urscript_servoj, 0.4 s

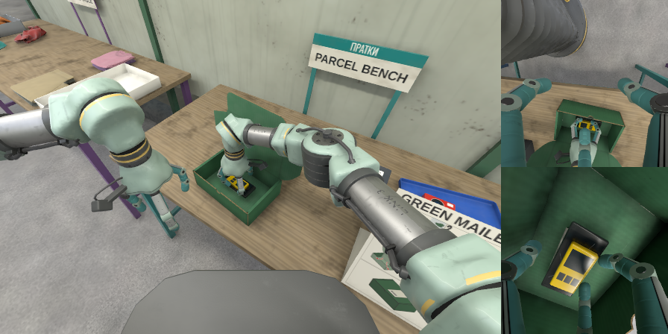R joints 77 -6 -104 45 -116 86 69, 576 49 42, 0 0 -100, -75 66 0, 72, tips 0 -71 147, 26 15 147, -26 15 147. L joints 85 49 -79 130 -121 113 134, 368 187 239, -5 -9 -99, 0 100 -9, 100, tips 0 58 147, 50 -29 147, -50 -28 147. Torso joints 428. Base. Head 0 48. Camera 106 2 662, 67 0 -75, 0 -100 0
servoj([1.3468, -0.1131, -1.8111, 0.7864, -2.0177, 1.4983, 1.2105]) # right
rq_move(126) # right
set_thumb([0.000, -0.071, 0.147]) # right
set_index([0.026, 0.015, 0.147]) # right
set_middle([-0.026, 0.015, 0.147]) # right
servoj([1.4921, 0.8623, -1.3818, 2.2746, -2.1195, 1.9777, 2.3331]) # left
rq_move(75) # left
set_thumb([0.000, 0.058, 0.147]) # left
set_index([0.050, -0.029, 0.147]) # left
set_middle([-0.050, -0.028, 0.147]) # left
set_torso([0.428])
set_base([0.000, 0.000, 0.0000])
set_head([-0.0003, 0.8380])

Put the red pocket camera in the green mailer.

servoj([1.3991, -0.0885, -1.8059, 0.8593, -2.0109, 1.5372, 1.2340]) # right
set_thumb([0.000, -0.072, 0.146]) # right
set_middle([-0.026, 0.016, 0.147]) # right
rq_move(76) # left
set_thumb([0.000, 0.059, 0.147]) # left
set_middle([-0.050, -0.029, 0.147]) # left
